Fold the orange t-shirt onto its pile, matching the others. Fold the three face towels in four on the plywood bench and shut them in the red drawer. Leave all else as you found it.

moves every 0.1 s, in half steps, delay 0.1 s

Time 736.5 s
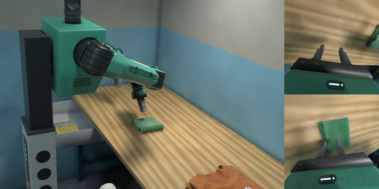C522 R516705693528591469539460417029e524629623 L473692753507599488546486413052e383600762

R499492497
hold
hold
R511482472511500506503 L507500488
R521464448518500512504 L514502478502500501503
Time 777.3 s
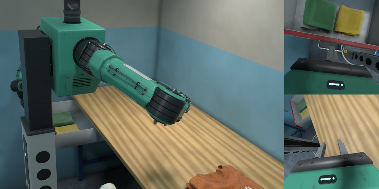C522 R535675595469577557595522521042e528601479 L353725700537590520547500412000e355610750

L500516500
L504534502
L506542501
L506540501
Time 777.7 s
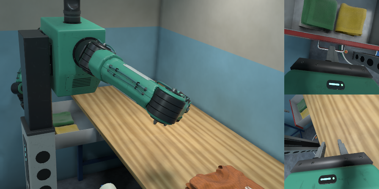C522 R535675595469577557595522521042e528601479 L354730700537590520547500412000e356613749

L504540500
L504536502
L508522502
L512506507
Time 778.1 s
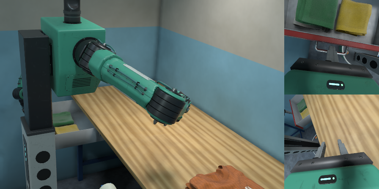C522 R535675595470577557595522521042e528601479 L355738701538590520547501412000e357620748

L514500508
L514500508
L516500509
L524500511
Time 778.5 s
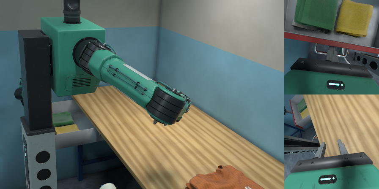C522 R535674595470577557595522521042e528601479 L357739702536591520547501412000e357619748

L538500518
L548500524
L552500526
L554500527
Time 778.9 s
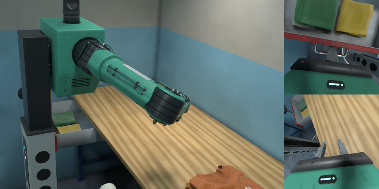C522 R534674595470577557595522521042e528601479 L362739704535591520547501412000e358617749

L554500527
L552500526
L552500526
L552500526
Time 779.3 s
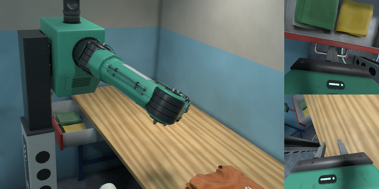C522 R535674595470577557595522521042e528601479 L370739709535591520547501412000e358613751

L552500526
L552498526
L554498527
L552498526
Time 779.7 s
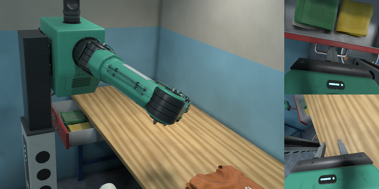C522 R535674595470577557595522521042e528601479 L377739713535591520547501412000e359611752

L552498526
L552498526
L552498526
L552498526
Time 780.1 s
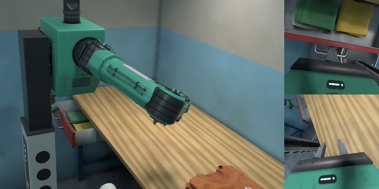C522 R535674595470577557595522521042e528601479 L385739717535592520547501412000e359609752

L554498527
L552498526
L551498528
L551498528
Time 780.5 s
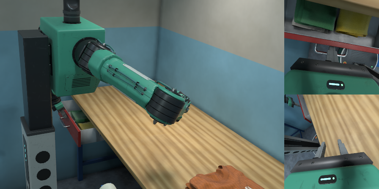C522 R535674595470577557595522521042e528601479 L393739721535591520547501412000e360607753

L551498528
L551498528
L549498527
L549498527
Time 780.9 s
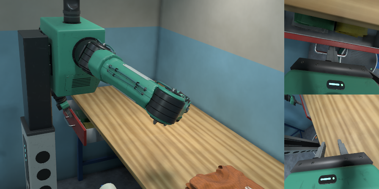C522 R535674595470577557595522521042e528601479 L401739725535591520547501412000e361607754

L551498528
L549498527
L537498520
hold
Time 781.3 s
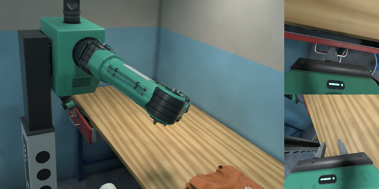C522 R535674595470577557595522521042e528601479 L408739729536591520547501412000e362607754

hold
hold
L521498511
L530498516
L535498519
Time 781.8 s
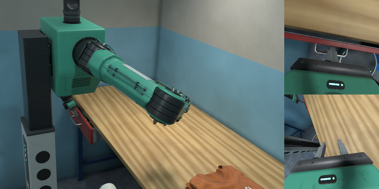C522 R535674595470577557595522521042e528601479 L409739730536591520547501412000e362607754

L535498519
L535498519
L533498518
L528498515
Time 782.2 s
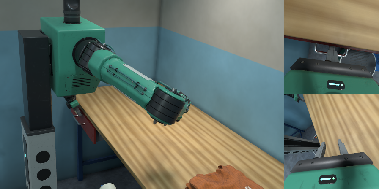C522 R535674595470577557595522521042e528601479 L414739732536591520547501412000e363608754

L525498513
L521498511
L521498511
L521498511
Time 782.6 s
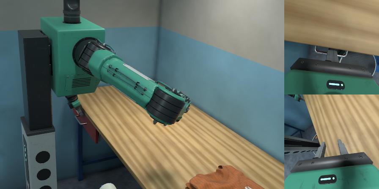C522 R535674595470577557595522521042e528601479 L416739733536591520547501412000e364608755

L521498511
hold
hold
L519498510
L521498511
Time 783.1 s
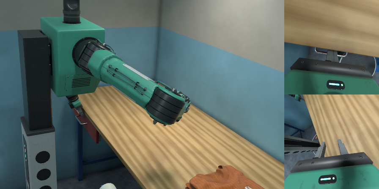C522 R535674595470577557595522521042e528601479 L417739734535591520547501412000e364608755

L523498512
L525498513
hold
hold
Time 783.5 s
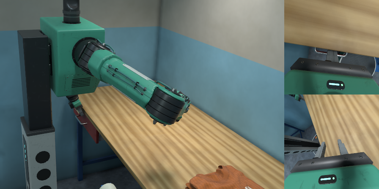C522 R534674595470577557595522521042e528601479 L417739734535592519547501412000e364608755

L512488504504502493510
L499476497505502491515
L488470489503500490500
L476466478501500494514
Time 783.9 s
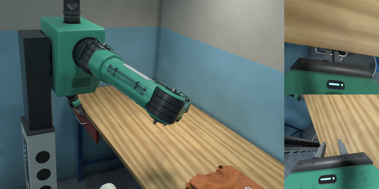C522 R535675596470577557595522521042e528601479 L417737734537591520546501411015e363607755

L463456476
L455446474499500502513
L453440477497500505500
L455440478497500505514
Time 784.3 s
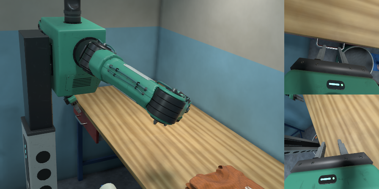C522 R535675595470577557595522521042e528601479 L410728729539590520547500411042e359598754

L458440477497500505500
L456440476497500505514e469434481
L454440475498500504500
L458444477498500504500
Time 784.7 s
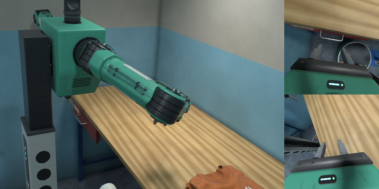C522 R535675595469577557595522521042e528602479 L401715724534592518547500412070e353584751

L474464486
L491488495
hold
hold
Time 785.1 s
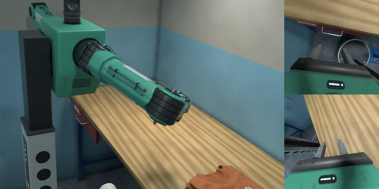C522 R535674595470576557595522521042e528602479 L395707721533593517547500412070e350575748

hold
hold
L496500498
hold
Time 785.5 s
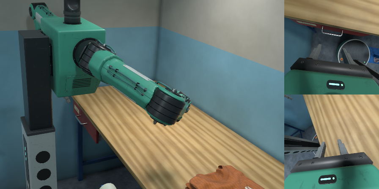C522 R535675595470577557595522521042e528602479 L395708721533593517547500412070e350575748

hold
hold
hold
hold
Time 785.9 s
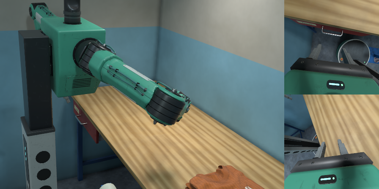C522 R535675595470577557595522521042e528602479 L395708721533593517547500412070e350576748

hold
hold
hold
hold
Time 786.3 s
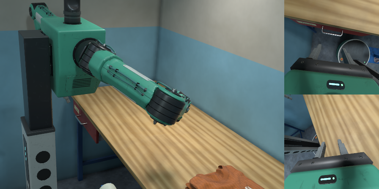C522 R535675595470577557595522521042e528602479 L395708721533593517547500412070e350576748

done
